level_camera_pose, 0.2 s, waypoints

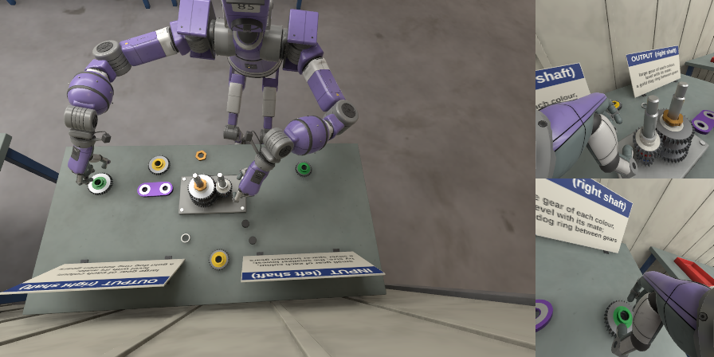R -550 872 330, 9 100 -5, -56 1 -83, 28, tips 16 17 107, 16 77 107, 6 43 74, -10 40 66. L -59 806 272, -48 87 10, 21 0 98, 27, tips 16 -18 107, 16 -76 107, 7 -43 74, -10 -40 66. Base. Camera 944, 6 93 35, 100 -6 0
R363718333509600495444501417028t500500500i500500500m500500500r500500500 L485702318452587510521500598027t500500500i500500500m500500500r500500500 B500500500

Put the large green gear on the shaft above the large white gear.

R349721334504600498443500418027t500499500m500500499 L485702318452587510520500598027t500501500r500500499
